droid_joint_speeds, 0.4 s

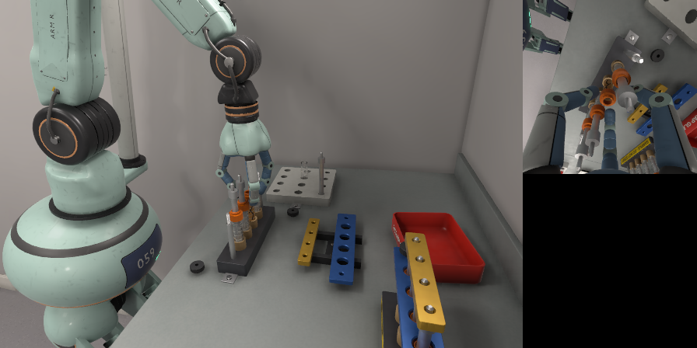R joints -4 1 132 -1 39 6, 314 22 104, 0 0 -100, 100 -3 0, 37, tips 0 -26 146, 22 13 146, -23 14 146. Torso joints 255. Base. Camera 511 -525 406, -27 87 -41, 96 26 -7

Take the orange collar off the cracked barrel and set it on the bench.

[0.00, -0.01, 0.01, 0.00, 0.00, 0.01, 0.82, 0.000, 0.012, 0.000, -0.011, -0.005, 0.000, 0.005, -0.003, 0.000, 0.000, 0.000, 0.000, 0.000]
